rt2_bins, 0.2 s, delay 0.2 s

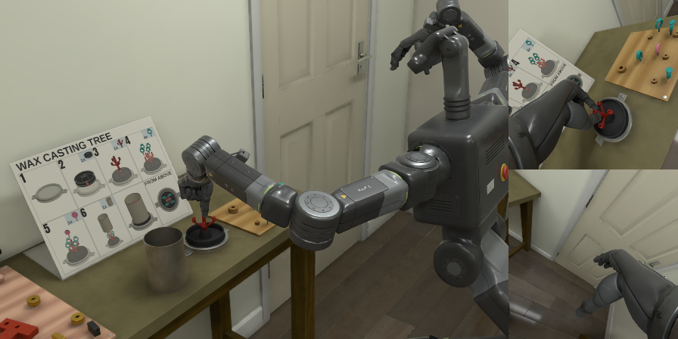R 345 -366 281, 0 0 -100, 100 0 0, 96, tips 15 -12 123, 21 106 124, 4 106 125, -13 107 122, -28 104 102. L 498 484 87, 0 0 -100, -84 55 0, 0, tips 15 -36 125, 16 -57 127, 6 -44 66, -10 -42 58, -21 -41 53. Base. Camera -438 1416 787, 58 -70 -41, -78 -62 -4

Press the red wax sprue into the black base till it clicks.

0 128 128 128 128 128 128 0 128 128 128 128 128 128 128 128 128 128 128 128 128 128 128 128 128 128 128 128 128 246 128 130 128 128 127 128 128 128 128 128 128 128 128 128 128 128 128 128
